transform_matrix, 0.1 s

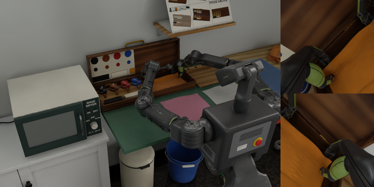R 715 -98 33, 14 2 -99, 97 21 14, 29, tips 15 25 124, 24 69 125, 6 69 125, -10 40 66, -22 40 59. L 715 96 32, 13 -2 -99, -97 21 -13, 31, tips 15 -24 124, 24 -69 125, 7 -72 126, -10 -40 66, -21 -39 60. Base. Camera -753 804 1056, 76 -33 -57, -40 -92 0
right matrix: -0.210 0.968 0.136 0.715 0.978 0.209 0.015 -0.098 -0.014 0.136 -0.991 0.033; gripper: 0.029; thumb: 0.015 0.025 0.124; index: 0.024 0.069 0.125; middle: 0.006 0.069 0.125; ring: -0.010 0.040 0.066; little: -0.022 0.040 0.059
left matrix: -0.214 -0.968 0.132 0.715 -0.977 0.213 -0.024 0.096 -0.005 -0.134 -0.991 0.032; gripper: 0.031; thumb: 0.015 -0.024 0.124; index: 0.024 -0.069 0.125; middle: 0.007 -0.072 0.126; ring: -0.010 -0.040 0.066; little: -0.021 -0.039 0.060
base: 0.000 0.000 0.000

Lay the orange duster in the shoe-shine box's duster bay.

right matrix: -0.210 0.968 0.136 0.715 0.978 0.210 0.015 -0.098 -0.014 0.136 -0.991 0.033; middle: 0.006 0.070 0.125; ring: -0.010 0.041 0.066; little: -0.022 0.040 0.058
left matrix: -0.214 -0.968 0.131 0.715 -0.977 0.213 -0.024 0.096 -0.004 -0.133 -0.991 0.032; index: 0.024 -0.070 0.125; middle: 0.006 -0.071 0.126; little: -0.022 -0.040 0.059
